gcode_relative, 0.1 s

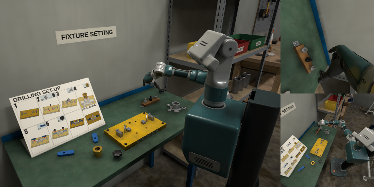R 568 -495 134, 3 -57 -82, 100 4 0, 72, tips 15 -12 123, 15 105 124, 6 43 75, -10 40 67, -21 39 60. Base. Camera -58 656 678, 48 -77 -42, -85 -53 0

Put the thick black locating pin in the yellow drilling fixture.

G91 G1 X0.0 Y0.0 Z-1.5 A0.0 B0.0 C0.0 S71.9
